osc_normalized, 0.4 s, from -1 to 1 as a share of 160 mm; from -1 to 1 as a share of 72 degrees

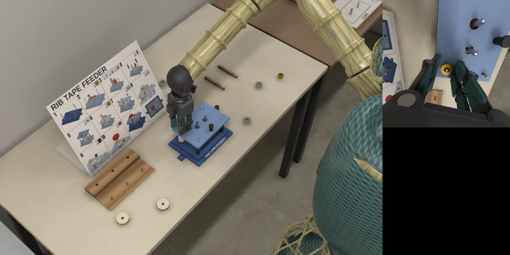R 691 14 117, 0 0 -100, -92 40 0, 32. Base. Camera 154 985 1486, 28 -56 -78, -89 -46 0

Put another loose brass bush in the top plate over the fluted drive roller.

[0.077, -0.231, 0.103, 0.000, 0.002, 0.007, 0.43, 0.000, 0.000, 0.000]
